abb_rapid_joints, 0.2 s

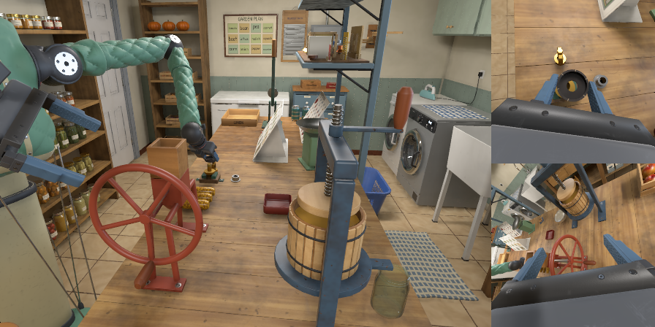R joints 77 54 -67 116 -93 50 32, 782 -111 486, 42 69 -59, 58 -70 -41, 110. L joints 8 97 -51 128 -138 86 149, 390 681 119, -8 64 -76, 99 13 0, 55. Torso joints 882. Base. Camera 1234 -358 650, -49 78 -39, 85 53 -1
T_ROB_R: MoveAbsJ [77.2,53.8,-67.1,115.6,-93.1,50.1,32.3], vmax, fine, tool0;
T_ROB_R: g_MoveTo 110.0;
T_ROB_L: MoveAbsJ [8.4,97.0,-50.6,128.1,-138.3,86.4,148.6], vmax, fine, tool0;
T_ROB_L: g_MoveTo 55.4;
Set_torso [881.9];
Set_base [0.0,0.0,0.0];

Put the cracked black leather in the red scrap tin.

T_ROB_R: MoveAbsJ [77.2,53.7,-67.1,115.4,-93.1,50.1,32.3], vmax, fine, tool0;
T_ROB_L: MoveAbsJ [9.9,97.0,-47.8,127.9,-140.3,83.2,138.3], vmax, fine, tool0;
T_ROB_L: g_MoveTo 45.5;
